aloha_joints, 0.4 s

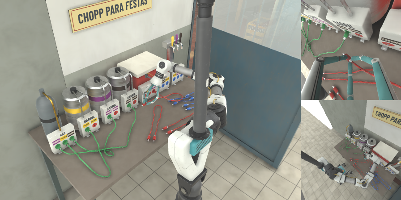R joints 81 61 -74 76 -69 79 -71, 623 -275 883, 7 51 -86, -12 -85 -51, 14, tips 0 -20 198, 9 3 198, -11 4 198. Torso joints 267. Base. Camera -387 685 1973, 56 -56 -61, -70 -71 1
[1.411, 1.073, -1.291, 1.327, -1.208, 1.385, -1.243, 0.08, 0.000, -0.020, 0.198, 0.009, 0.003, 0.198, -0.011, 0.004, 0.198, 0.267, 0.000, 0.000, 0.000]

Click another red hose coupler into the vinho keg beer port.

[1.487, 1.155, -1.329, 1.697, -1.403, 1.131, -0.462, 0.00, 0.000, -0.015, 0.197, -0.002, 0.000, 0.194, -0.001, -0.001, 0.194, 0.267, 0.000, 0.000, 0.000]
